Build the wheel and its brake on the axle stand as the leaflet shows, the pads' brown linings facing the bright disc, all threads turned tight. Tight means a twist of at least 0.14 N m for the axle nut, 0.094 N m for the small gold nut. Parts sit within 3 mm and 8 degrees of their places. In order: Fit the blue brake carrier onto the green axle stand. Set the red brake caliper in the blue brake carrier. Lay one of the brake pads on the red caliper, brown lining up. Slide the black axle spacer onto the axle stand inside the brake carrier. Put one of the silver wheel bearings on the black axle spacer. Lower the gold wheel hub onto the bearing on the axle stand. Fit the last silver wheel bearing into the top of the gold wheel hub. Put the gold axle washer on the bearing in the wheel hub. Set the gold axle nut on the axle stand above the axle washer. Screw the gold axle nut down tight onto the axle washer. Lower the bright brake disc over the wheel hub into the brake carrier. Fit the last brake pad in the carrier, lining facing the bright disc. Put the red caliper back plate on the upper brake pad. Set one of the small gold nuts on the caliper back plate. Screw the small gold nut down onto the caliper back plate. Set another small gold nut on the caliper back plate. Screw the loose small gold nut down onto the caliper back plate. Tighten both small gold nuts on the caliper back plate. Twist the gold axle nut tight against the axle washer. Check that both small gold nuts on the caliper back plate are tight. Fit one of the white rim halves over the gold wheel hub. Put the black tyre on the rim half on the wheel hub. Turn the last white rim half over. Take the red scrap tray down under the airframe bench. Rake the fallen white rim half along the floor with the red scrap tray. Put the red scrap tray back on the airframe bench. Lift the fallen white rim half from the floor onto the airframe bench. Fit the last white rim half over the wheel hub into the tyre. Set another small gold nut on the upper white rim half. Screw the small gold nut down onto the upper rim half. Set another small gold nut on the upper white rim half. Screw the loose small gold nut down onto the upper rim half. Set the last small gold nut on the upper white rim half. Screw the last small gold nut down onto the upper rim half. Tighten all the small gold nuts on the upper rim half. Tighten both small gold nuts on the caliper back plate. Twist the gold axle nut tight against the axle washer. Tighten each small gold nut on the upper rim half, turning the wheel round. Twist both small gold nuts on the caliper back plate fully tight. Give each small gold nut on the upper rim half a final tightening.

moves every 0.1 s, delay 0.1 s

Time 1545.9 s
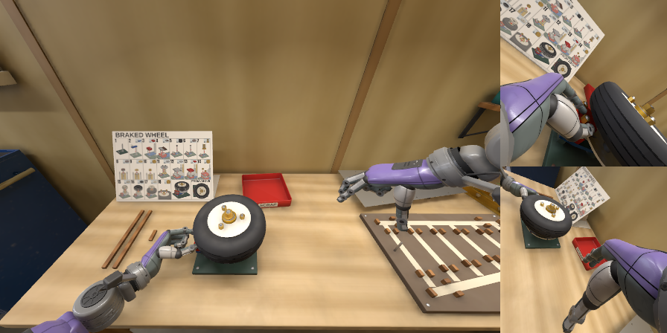C535 R568568314500600500429500571096t515488623i523606624m506606625r490540566e619558245 L462608322594518530530501405013t516472624i515434625m507456566r490459560e400587216 E500534

Li500501500m500500505
Lm499500505
Lr500500501
hold
hold
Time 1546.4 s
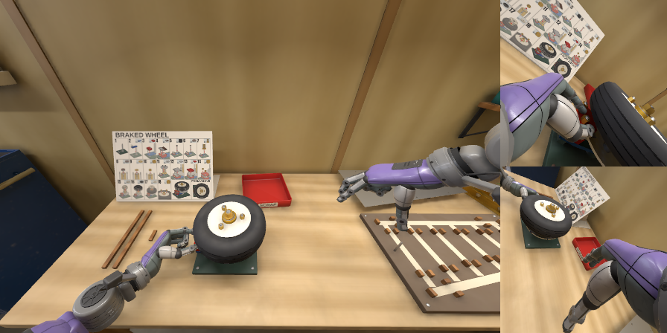C535 R568568314500600500429500571096t515488623i523606624m506606625r490540566e619558245 L462608322594518530530501405012t515472624i515434625m506457574r490460566e400587216 E500534

L501500499500494500500
L501500498500489500500
L502500497500486499500
L501500498500486499500
L501499499500491500500
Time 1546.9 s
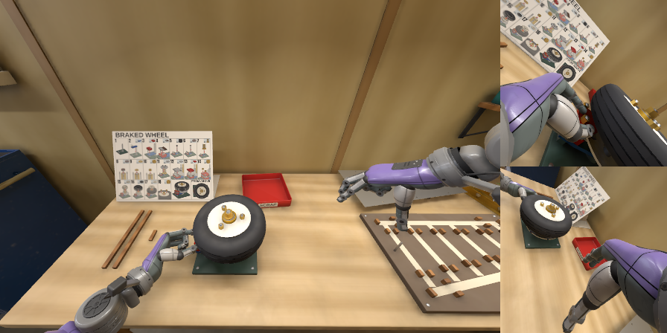C535 R568568314500600500429500571096t515488623i523606624m506606625r490540566e619558245 L463608322589517541542501409012t515472624i515434625m506457574r490460566e401588213 E500534

hold
L500500500
hold
Lt500498500i500502500
Lt500495500i500504500
L500501500i500504500
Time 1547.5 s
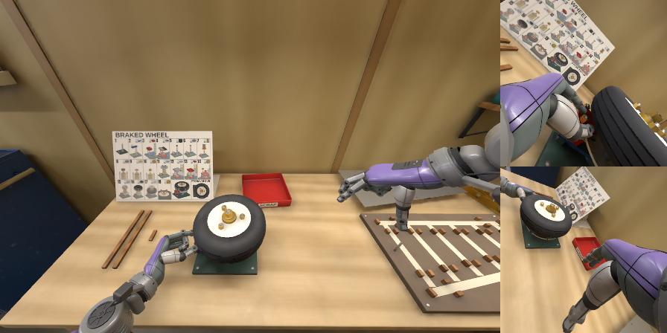C535 R568568314500600500429500571096t515488623i523606624m506606625r490540566e619558245 L463608322586517548549501413011t515471624i515435625m506457574r490460566e402588212 E500534

Lt500496500i501505500
Lt500496500i501505500
Lt500501500i501505500
Lt500499499i500502499
Lt500495498i501505498m500500499r500500499
L500500500t500490497i501509496m501500497r500500497
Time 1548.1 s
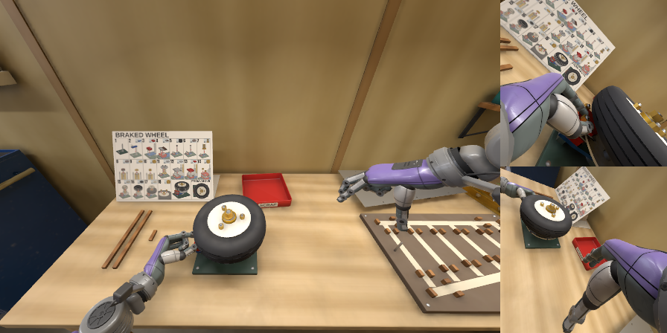C535 R568568314500600500429500571096t515488623i523606624m506606625r490540566e619558245 L463608322586517548549500413004t516467624i516441625m506456574r490460566e402588212 E500534

Lt500493498i501508497
Li501507498m500500497r500500497
Lm500500497r500500497
Lm500500497r500500497
Lm500500497r500500497
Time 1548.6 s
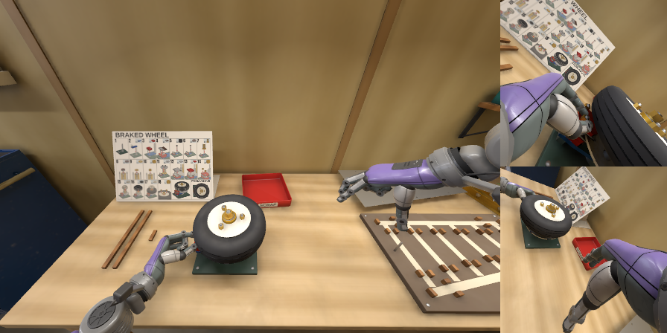C535 R568568314500600500429500571096t515488623i523606624m506606625r490540566e619558245 L463608322586517548549500413002t516465624i516441625m506456569r490460561e402588212 E500534

hold
Lm500500497r500499497
hold
Lm500500497
Lr500499499
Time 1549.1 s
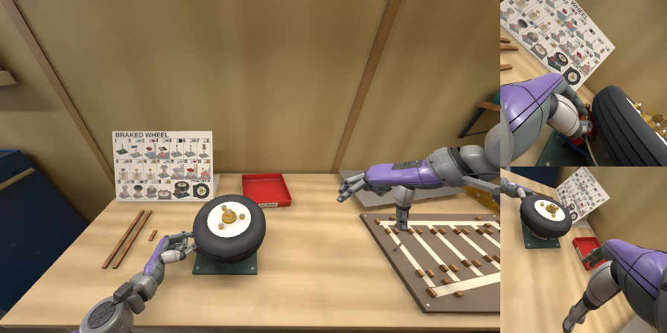C535 R568568314500600500429500571096t515488623i523606624m506606625r490540566e619558245 L463608322586517548549500413002t516465624i516441625m507456565r490459557e402588212 E500534

hold
Lm500499498r500498499
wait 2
L500500500500501500500t501489497i502512496m500500501
L500500500500502500500t501484495i502516494
L499500500500504500500i502517493
L499500501500506500500t501484494
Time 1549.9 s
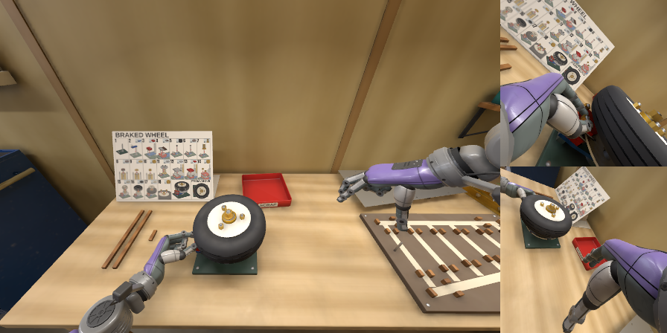C535 R568568314500600500429500571096t515488623i523606624m506606625r490540566e619558245 L463608322587517547547500412001t516464624i516442625m507455563r490457556e402588212 E500534

L499500501500508500500t501487496i503514495m500500499
L499500501500510500500t501488496i502512496
L499500502500511500500
L499500502500511500500e493496512
L499500502500511500500
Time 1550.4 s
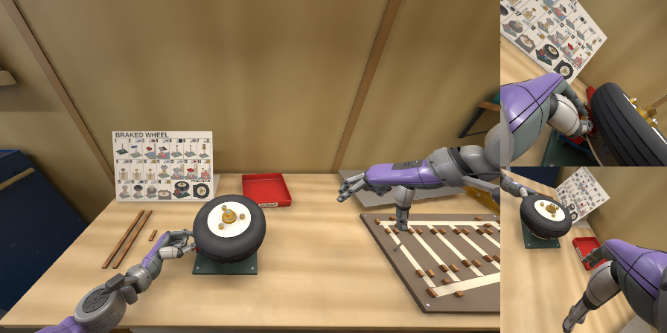C535 R568568314500600500429500571096t515488623i523606624m506606625r490540566e619558245 L463608322593517532532500405002t516465624i516442625m507455562r490457556e401588215 E500534

L499500502500511500500
L500500501500511500500
L500500501500510500500
L499500501500509500500t501483494i503515494
L499500501500507500500t501481493i504518493
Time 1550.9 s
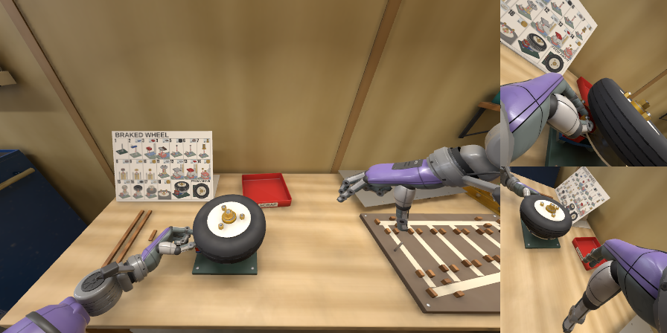C535 R568567314500600500429500571096t515488623i523606624m506606625r490540566e619558245 L463608322598517514514501401002t516465624i516442625m507455562r490457556e399586221 E500534

L499500500500504501500t501478491i504521491
Lt502476490i503524489
Lt502475488i500525487
L496501501t504474488i501524487
Lt503481492i502518491
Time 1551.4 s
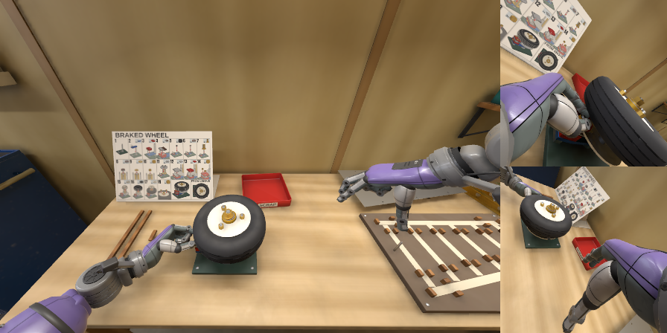C535 R568568314500600500429500571096t515488623i523606624m506606625r490540566e619558245 L463607322598517509509501400000t515461623i518446624m507455562r490457556e398586225 E500534

Lt498495498i501505498
Lt497503501i501498501
Lt497504501i501498501
Lt496504500i500498500
Lt497502499i500499499
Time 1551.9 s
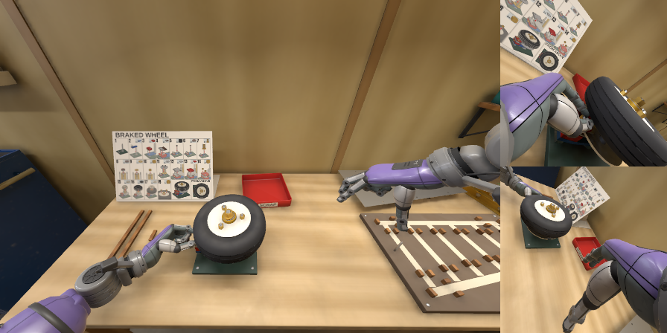C535 R568567314500600500429500571096t515488623i523606624m506606625r490540566e619558245 L463608322598518509509501400001t517465624i518443625m507455562r490457556e398586225 E500534

Lt498502499i500499499
hold
Li500501499
Lt499499500
Li500502499
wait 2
L492499499t500498500i501502500
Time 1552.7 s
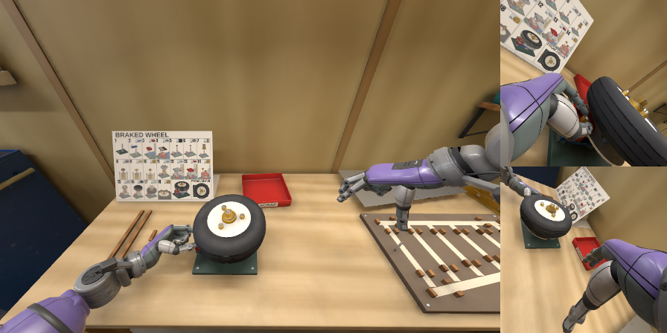C535 R568567314500600500429500571096t515488623i523606624m506606625r490540566e619558245 L462608322598518509509501400006t514468623i518440624m507455562r490457556e398586224 E500534

L485498498
L480496498i500502500
L481494499500501500500t500502500i498498500m500501504r500502504
L487496500t500503501i497496501m500501506r500501505
Lt500504501i497495501m500500506r500501505
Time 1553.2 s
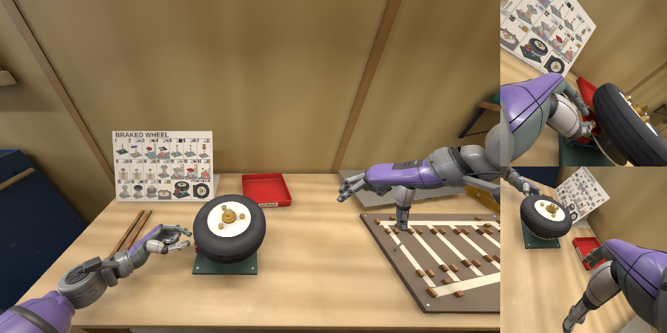C535 R568567314500600500429500571096t515488623i523606624m506606625r490540566e619558245 L455606322598518509509501400004t514467623i518441624m507456565r490458558e396584223 E500534

Lm500500503r500501505
Lm500500502r500501505
L500497500t501503500i500497500m500500502r500501504
L498482504500504502500t501506500i500494500
L495466508501509504500m499500502
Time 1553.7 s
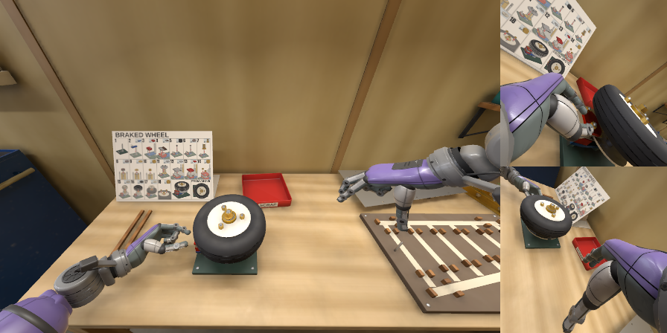C535 R568567314500600500429500571096t515488623i523606624m506606625r490540566e619558245 L454605322598518508508500400011t515472624i516435625m507456570r490460565e396583223 E500534

L496455511501512506500t500503500i499497500m499500502
L499454512501512507500m500500502
L506455514501514508500m500500502
L515460514502516508500m500500502e494479539
L527472514502517509500
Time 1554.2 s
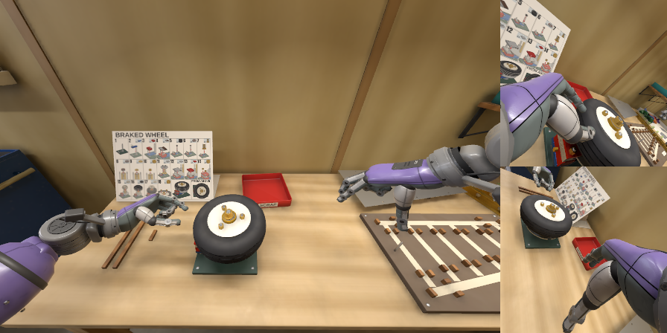C535 R568567314500600500429500571096t515488623i523606624m506606625r490540566e619558245 L455583327595530487485502401018t515476624i515431625m506456573r490460566e386570236 E500534

L537486513502517509500
L543494512502517509500
L545497510502516508500
L539501505501511506500
L531505498501506504500
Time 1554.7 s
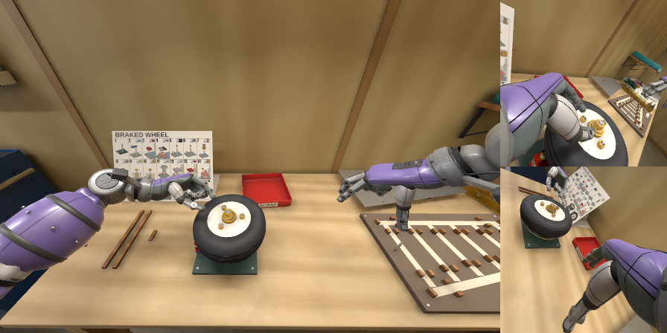C535 R568567314500600500429500571096t515488623i523606624m506606625r490540566e619558245 L474578332581544461457501410018t515476624i515430625m506457574r490460566e394569259 E500534

L522507493
L518507491500501500500
L510505494
hold
hold
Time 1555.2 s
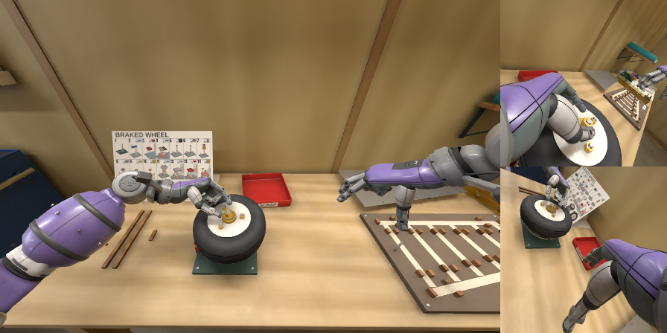C535 R568567314500600500429500571096t515488623i523606624m506606625r490540566e619558245 L483581329579546458453500412018t515476624i515430625m506457574r490460566e398571263 E500534

hold
L500500500
hold
L503503499
L506507498
L507509497
L506508498
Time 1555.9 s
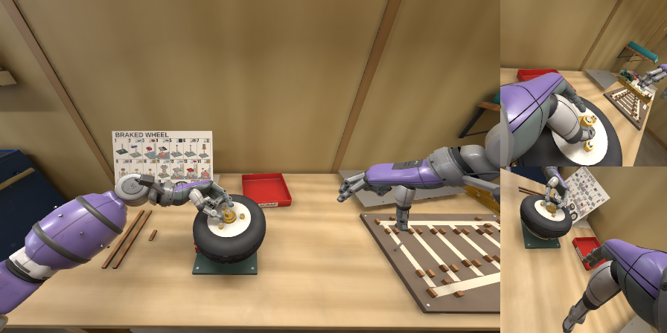C535 R568567314500600500429500571096t515488623i523606624m506606625r490540566e619558245 L485583328579546458453500412018t515476624i515430625m506457574r490460566e399572263 E500534

L504505499
hold
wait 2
Lt500495500i500504500
hold
Li500504500
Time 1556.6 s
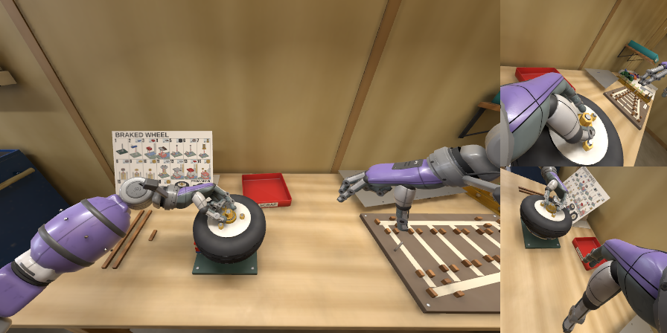C535 R568567314500600500429500571096t515488623i523606624m506606625r490540566e619558245 L486585328579545458453500412016t515475624i515431625m506457574r490460566e400573263 E500534

Lt500496500i500505500
Lt500496500
Lt500496500i501505500
Lt500501500i501505500
L500500500t500499500i500501500
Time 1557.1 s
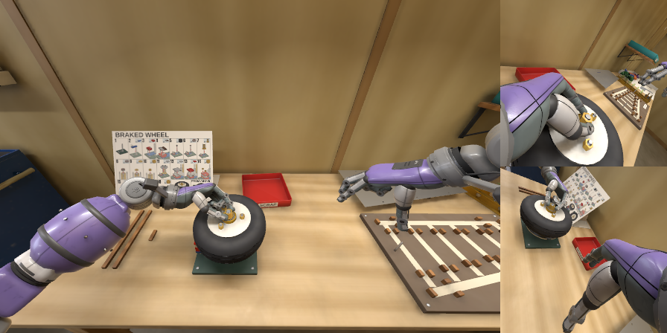C535 R568567314500600500429500571096t515488623i523606624m506606625r490540566e619558245 L486585328579546458453500412008t516470625i515438625m506456574r490460566e400573263 E500534

Lt500493498i500505498m500500499r500500499
Lt500487496i501510496m500500497r500500497
Lt501484495i502513495
Lm500500497r500500497
Lt500490497i501509497m500500497r500500497
Lt500494499i501505499m500500497r500500497
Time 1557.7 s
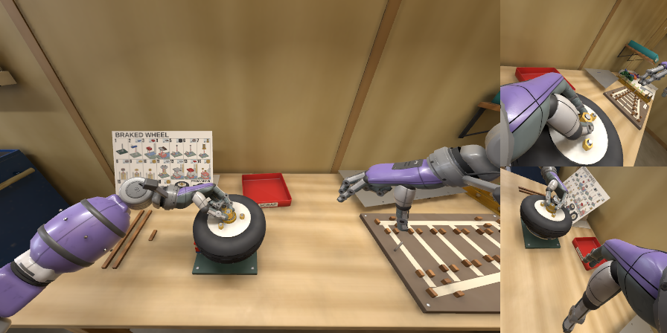C535 R568567314500600500429500571096t515488623i523606624m506606625r490540566e619558245 L486585328579546458453500412006t516468624i516439625m506456571r490460563e400573262 E500534

Lm500500497r500500497
Lm500500497r500499498
Lm500500497
hold
hold
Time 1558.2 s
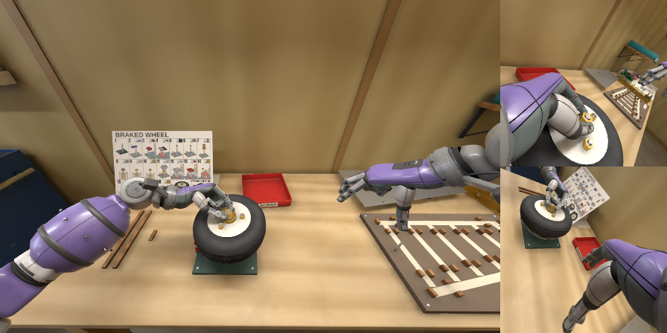C535 R568567314500600500429500571096t515488623i523606624m506606625r490540566e619558245 L486585328579546458453500412007t516469625i516439625m506456566r490459559e400573262 E500534

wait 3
L500500500500501500500t501489497i501510497r500499499
L500500500500502500500t501485495i502514495m500500499
L501500501500504500500t501485495i502515495m500499498r499499498e503497506
L501500501500506500500t501484495
L501499502500509500500
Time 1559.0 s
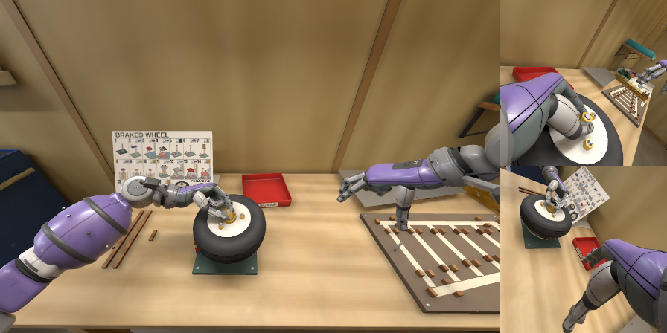C535 R568567314500600500429500571096t515488623i523606624m506606625r490540566e619558245 L486585328577546455450500414006t516468624i515439625m506455564r490457557e400573264 E500534

L501499502500511500500m500500499
L501499502500513500500
L501499502500513500500
L501500501500513500500
L501500501500512500500
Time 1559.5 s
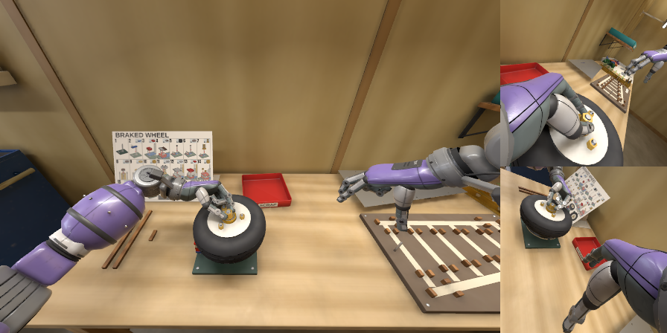C535 R568568314500600500429500571096t515488623i523606624m506606625r490540566e619558245 L486585328566546441433500426006t516469625i516440625m507455563r489457556e407573271 E500534

L502499501500512500500
L502499501500511500500
L501500501500510500500
L501500501500509500500t500481493i503516494r500499499
Lt500478492i504519493
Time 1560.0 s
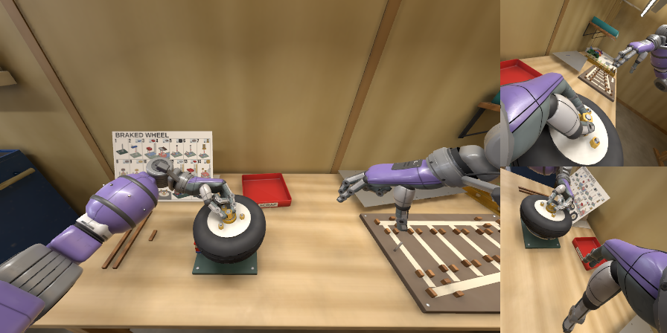C535 R568568314500600500429500571096t515488623i523606624m506606625r490540566e619558245 L486585328554545429420500440007t517469625i516440625m507455563r489457556e414571279 E500534

Lt500474490i504522491
Lt500471488i504525489
Lt500468486i504528487
Lt501465484i506530485
hold
L499499500
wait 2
Lt500482494i503516494
Lt501500500i500501500
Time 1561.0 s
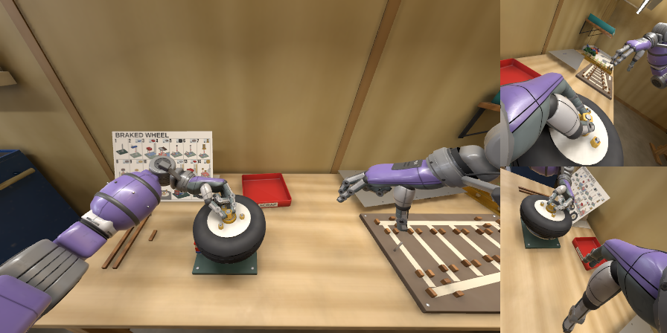C535 R568568314500600500429500571096t515488623i523606624m506606625r490540566e619558245 L486585328552545428419500441006t517469625i516440625m507455563r489456555e416570281 E500534

Lt500501500i500499500
Lt500501500i500499500
L500500499t500501500i500499500
Lt500502500i500498500
Lt499507499i500493499m500501504r500502504
Lt498505499i500492499r500501505
Li499496500m500501508r500501505
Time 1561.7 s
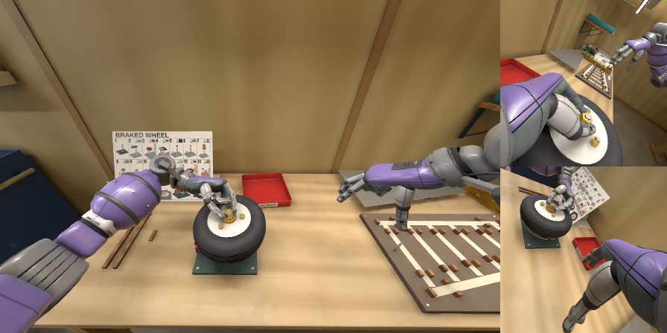C535 R568568314500600500429500571096t515488623i523606624m506606625r490540566e619558245 L486585328552545427419500442013t517473625i515435625m507455564r489457556e416570281 E500534

Lt499500500i500500501m500501507r501501505
Lt499499500m500500506r501501505
Lm500500502r500501504
Lm500499502
hold
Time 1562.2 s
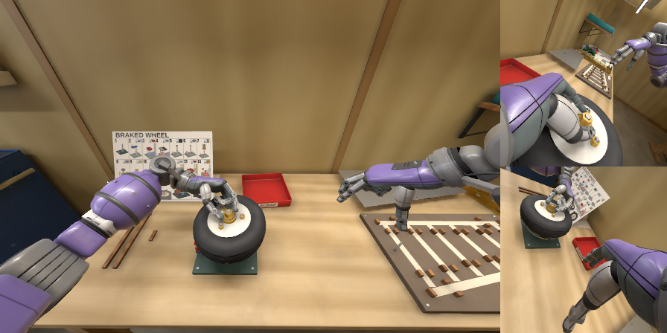C535 R568568314500600500429500571096t515488623i523606624m506606625r490540566e619558245 L486585328552545427418500442017t515475624i515431626m507457573r490459565e416570281 E500534

hold
hold
hold
hold
hold
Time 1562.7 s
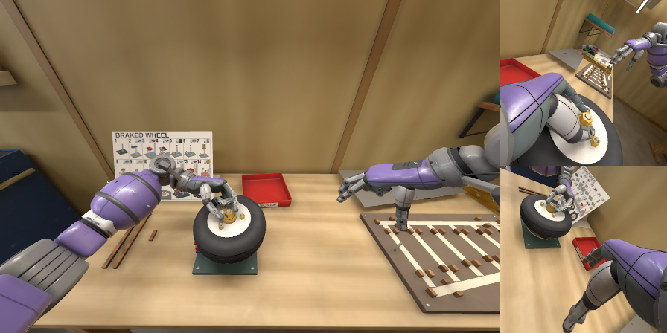C535 R568568314500600500429500571096t515488623i523606624m506606625r490540566e619558245 L486585328552545427418500442017t515475624i515431626m507456574r490459566e416570281 E500534

hold
hold
L499500499500494500500
L498500499500487500500
L498500498500484500500
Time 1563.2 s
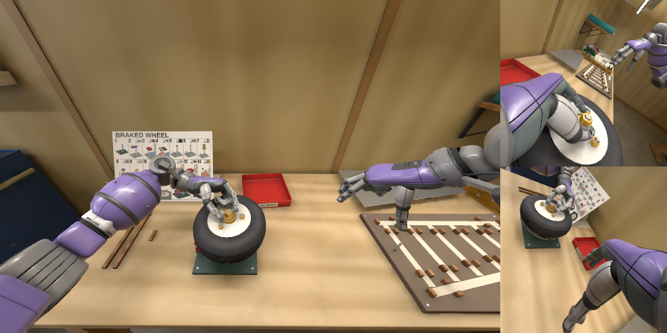C535 R568568314500600500429500571096t515488623i523606624m506606625r490540566e619558245 L486585328554545429420500440017t515475624i515431626m507456574r490459566e415571280 E500534

L498500498500484500500
L499501498500484500500
L499501498500485500500e479501478
L499500498500491500500
L500500499500496500500
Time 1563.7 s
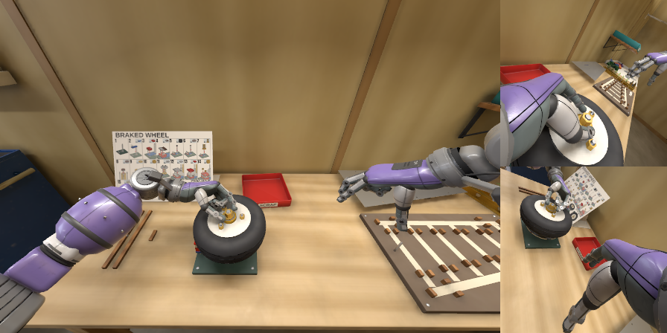C535 R568568314500600500429500571096t515488623i523606624m506606625r490540566e619558245 L486585328571546447440500420017t515475624i515431626m507456574r490459566e404573269 E500534

hold
L500500500
Lt500498500i500503500
Lt500496500i500505500
L500499500t500496500i500505500
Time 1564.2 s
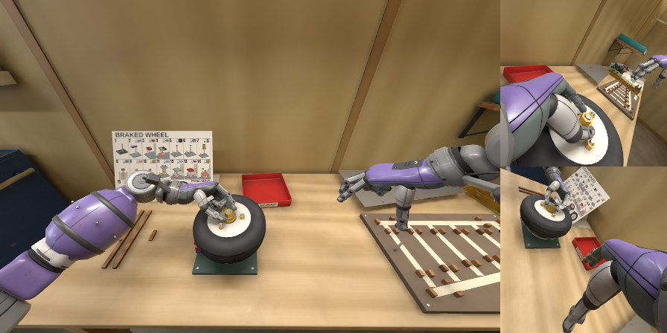C535 R568567314500600500429500571096t515488623i523606624m506606625r490540566e619558245 L486585328573546450443500418015t515474624i516433626m507456574r490459566e403573267 E500534

Lt500496500i500505500
Lt500496500i500506500
Li500506500
Lt500501500i500502499
Lt500495499i501507498m500500499
Lt501489497i502512496m500500497r500500497
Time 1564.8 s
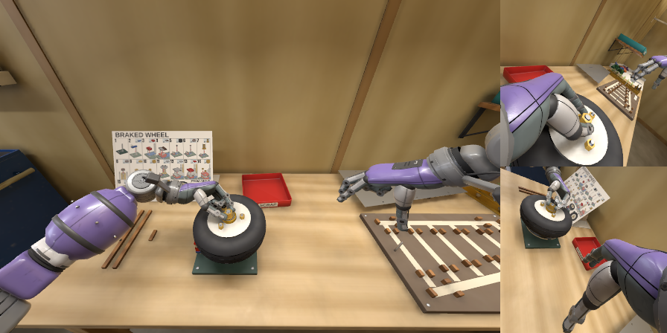C535 R568567314500600500429500571096t515488623i523606624m506606625r490540566e619558245 L486585328573546450443500418008t515470624i515439626m507456574r490459566e403573267 E500534

Lt501486496i502514495
Lm500500497r500500497
Lt501486496i502515495m500500497r500500497
Lm500500497
Lm500500497r500499497
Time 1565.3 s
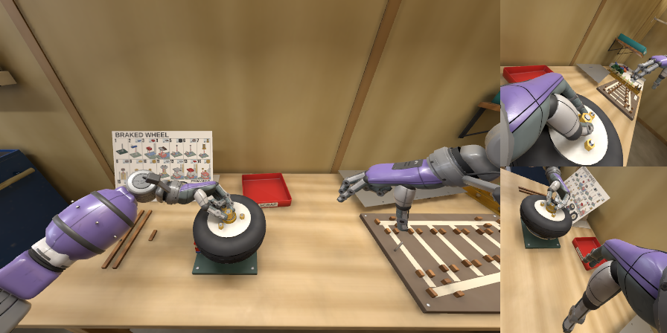C535 R568567314500600500429500571096t515488623i523606624m506606625r490540566e619558245 L486585328573546450443500418006t515469624i515440625m507456570r490459561e403573267 E500534

Lm500500497r500499497
hold
Lm500500497r500499497
hold
Lm500500497r500499498
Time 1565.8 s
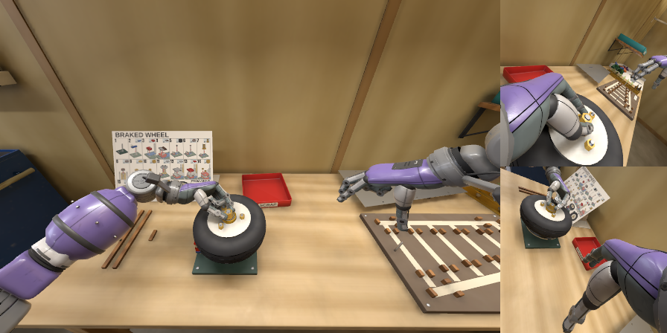C535 R568567314500600500429500571096t515488623i523606624m506606625r490540566e619558245 L486585328573546450443500418006t515469624i515440626m507456565r490458557e403573267 E500534

hold
hold
L499500500500501500500t502477492i504523490r500500501
L500500500500503500500t504466484i507534482
L501500501500505500500i505535481
